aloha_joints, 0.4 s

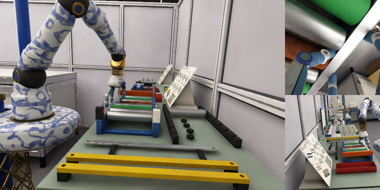R joints 24 38 73 120 -42 57 -108, 364 211 65, -5 1 -100, -100 -1 5, 71, tips 0 -3 144, 56 32 147, -55 32 147. Torso joints 513. Base. Camera 535 -666 286, -3 98 -19, 100 4 4
[0.421, 0.664, 1.282, 2.097, -0.730, 0.999, -1.890, 0.50, 0.000, -0.003, 0.144, 0.056, 0.032, 0.147, -0.055, 0.032, 0.147, 0.513, 0.000, 0.000, 0.000]

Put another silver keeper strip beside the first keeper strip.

[0.426, 0.656, 1.289, 2.111, -0.726, 0.993, -1.884, 0.51, 0.000, -0.007, 0.145, 0.056, 0.031, 0.146, -0.054, 0.032, 0.147, 0.513, 0.000, 0.000, 0.000]
